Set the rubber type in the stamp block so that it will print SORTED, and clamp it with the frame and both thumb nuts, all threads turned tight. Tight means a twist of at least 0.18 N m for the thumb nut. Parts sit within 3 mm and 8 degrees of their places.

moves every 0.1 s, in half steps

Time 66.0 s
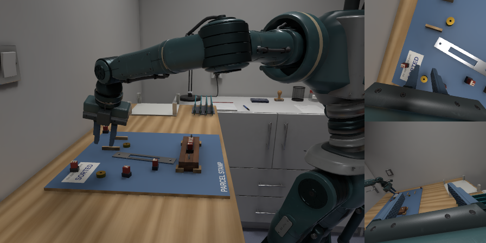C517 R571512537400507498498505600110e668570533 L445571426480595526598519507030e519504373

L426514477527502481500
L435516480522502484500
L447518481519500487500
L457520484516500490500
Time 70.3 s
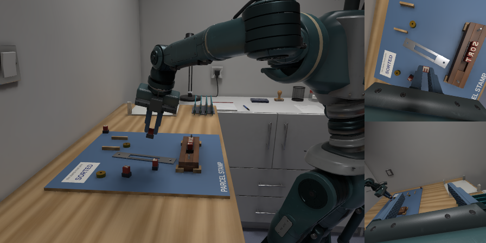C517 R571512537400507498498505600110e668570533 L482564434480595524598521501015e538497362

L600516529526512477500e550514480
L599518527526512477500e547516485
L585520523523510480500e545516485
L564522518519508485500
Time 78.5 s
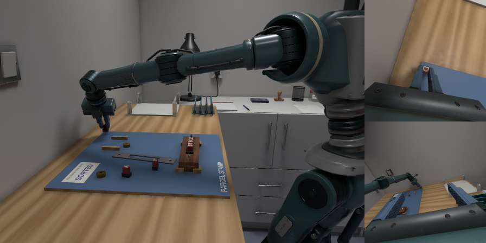C517 R571512537400507498498505600110e668570533 L426582502500588547600501498015e493519446

L506452495499500502500
L517460485494498505500
L531472476491498508500e495464408
L539478470491498510500
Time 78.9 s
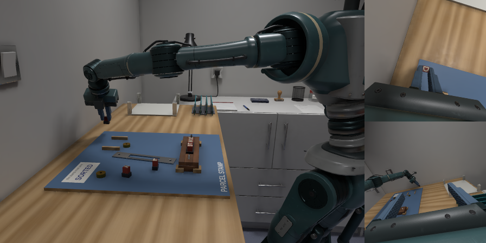C517 R571512537400507498498505600110e668570533 L428574500496590544600504499015e491512431

L549482463490498512500
L560482456487498515500
L571482449484498518500
L576480444481498519500
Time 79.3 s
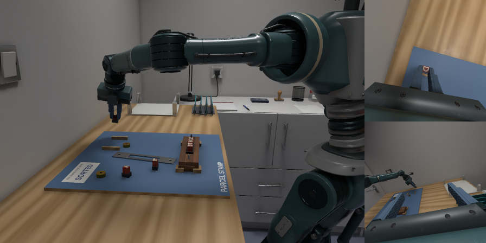C517 R571512537400507498498505600110e668570534 L439570491485592537599516501015e494507410

L579480441479496519500
L580480437479496521500
L578480439481496519500
L578484439483498515500
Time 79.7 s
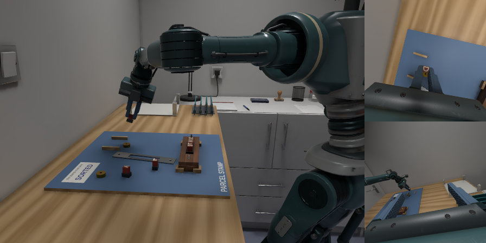C517 R571512537400507498498505600110e668570534 L456565477469592524595532501015e502506393

L580490437
L580498437502502494500
L578506439512506483500e570496423
L578510439515508478500e583500423
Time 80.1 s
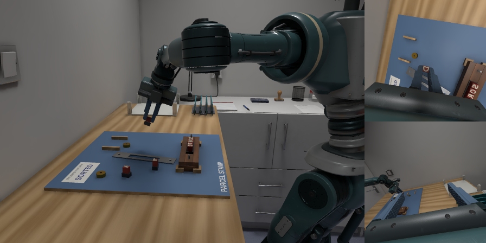C517 R571512537400507498498505600110e668570533 L476564461469592523595532499015e514504377

L578512439518508476500e591502430
L578512439518508476500
L577512440520508477500
L577512440520508477500e609502454
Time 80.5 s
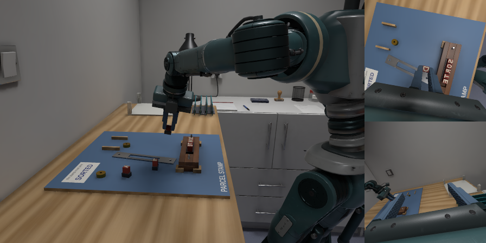C517 R571512537400507498498505600110e668570533 L493567448487592537599515497015e536504362

L572512443517506478500e603508465
L561516452514506481500e582504480
L542522465511504487500e552486489
L521528481504502493500e511470499
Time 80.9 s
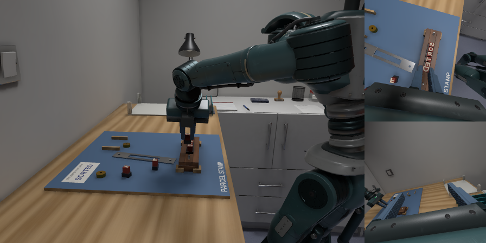C517 R571512537400507498498505600110e668570533 L506570437502588548600501494015e555504357

L506530495e484472505
L500524500e484482503
L498514499e489488503
hold
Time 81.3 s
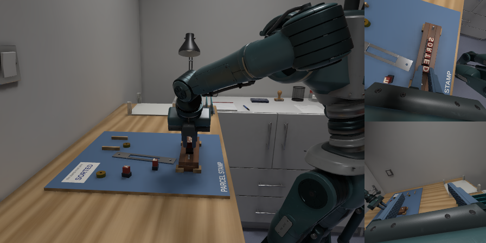C517 R571512537400507498498505600110e668570533 L507575436503588548600500493015e552499357

hold
hold
L501500503
L501502504
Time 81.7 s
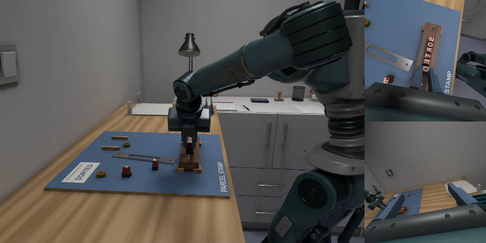C517 R571512537400507498498505600110e668570533 L507576437503588548600501494015e552499357

L500504506
L501506504
L501508503
L499506502
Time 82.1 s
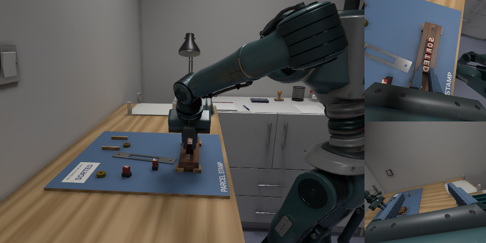C517 R571512537400507498498505600110e668570533 L507577437503588548600500493015e550499358

L500506500
L500506500
L500508500
L500510500
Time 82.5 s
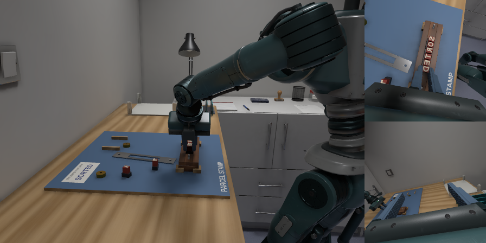C517 R571512537400507498498505600110e668570533 L507579437503588548600501494015e549499358

L500510500
L500508500
L500506500500500500510
L500504500500500500509
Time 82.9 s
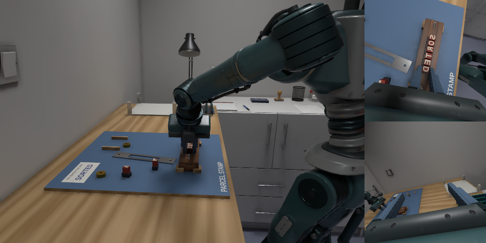C517 R571512537400507498498505600110e668570533 L507580437503588548600500494023e549500358

hold
hold
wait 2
L500488500
L500478500
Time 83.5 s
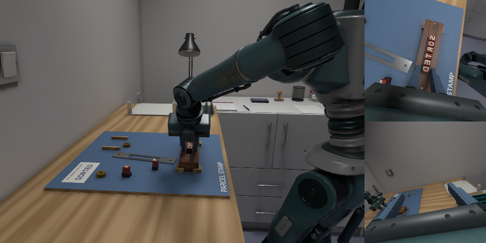C517 R571512537400507498498505600110e668570533 L507579437503588548600501494024e549499358

L497470501498498499500
L493464502496492501507
L485474502489482503500e497482501
L478488504484474503510
